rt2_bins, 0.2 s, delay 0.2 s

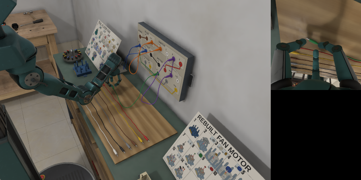R 538 208 902, 0 2 -100, -19 -98 -2, 32, tips 0 -40 152, 14 8 153, -14 8 152. Base. Camera 121 -834 1766, 38 67 -63, 88 -48 2

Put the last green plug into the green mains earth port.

0 128 128 120 128 128 128 200 128 128 128 128 128 128 128 128 128 128 128 128
